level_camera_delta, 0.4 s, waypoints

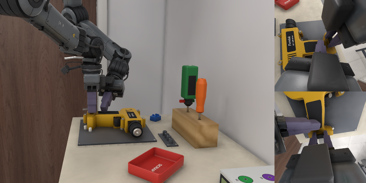R -152 232 868, 0 100 0, 19 0 -98, 25. L -112 233 886, -17 56 -81, -98 0 20, 0. Base. Camera 297, 0 19 98, 100 -2 0

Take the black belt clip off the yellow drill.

R498485500500500500476 L498505501502500500501 B500500500
